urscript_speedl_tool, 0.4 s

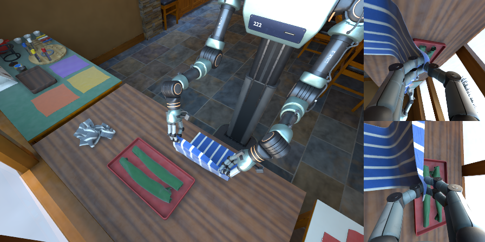R -21 709 450, 10 82 -57, -55 -43 -71, 0, tips 0 -4 143, 12 7 145, -12 5 145. L 173 708 298, -57 82 -4, -32 -27 -91, 0, tips 0 3 143, 12 -3 145, -12 -4 145. Base. Camera 1724, 0 78 62, 100 0 0

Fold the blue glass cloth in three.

speedl(in_tool([-0.002, 0.001, 0.005, -0.01, 0.00, 0.00]), a=5) # right
rq_move(255) # right
set_thumb([0.000, 0.000, 0.000]) # right
set_index([0.000, 0.000, 0.000]) # right
set_middle([0.000, 0.000, 0.000]) # right
speedl(in_tool([0.003, 0.003, 0.005, -0.02, -0.01, 0.00]), a=5) # left
rq_move(255) # left
set_thumb([0.000, 0.000, 0.000]) # left
set_index([0.000, 0.000, 0.000]) # left
set_middle([0.000, 0.000, 0.000]) # left
set_base([0.000, 0.000, 0.000])
